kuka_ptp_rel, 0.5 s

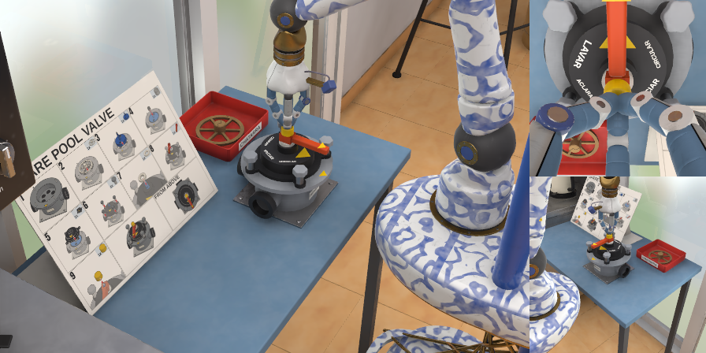R joints 19 11 30 111 -7 60 -44, 445 54 194, 1 -1 -100, 52 85 0, 0, tips 0 -6 147, 5 3 147, -6 4 147. Torso joints 492. Base. Camera -188 1262 1195, 38 -66 -64, -87 -49 0

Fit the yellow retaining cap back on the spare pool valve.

PTP_REL {A1 0.82, A2 -4.18, A3 0.26, A4 -2.09, A5 2.66, A6 5.51, A7 -2.09}
GRIP(58.5)
SET_thumb({thumb_x 0.0, thumb_y -61.1, thumb_z 15.7})
SET_index({index_x 55.5, index_y 32.2, index_z 19.8})
SET_middle({middle_x -55.4, middle_y 31.9, middle_z 19.7})
